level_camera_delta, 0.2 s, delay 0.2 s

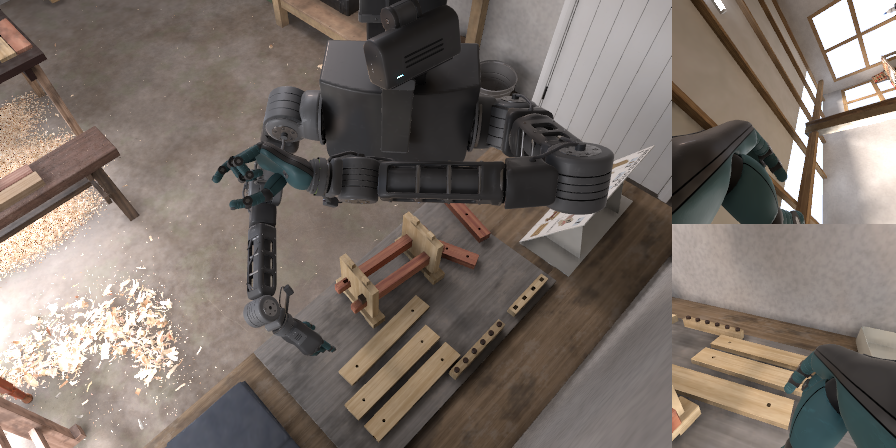R -122 1374 546, 32 90 30, 68 1 -74, 49, tips 15 3 124, 16 90 125, 6 43 74, -10 40 66. L -217 657 522, -80 0 -60, 53 47 -71, 22, tips 16 -21 124, 15 -72 125, 7 -43 74, -10 -40 66. Base. Camera 2323, -5 83 56, 100 6 0

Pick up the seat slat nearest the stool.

R561562456502497497499t500500500i500500500m500500500r500500500 L500500500
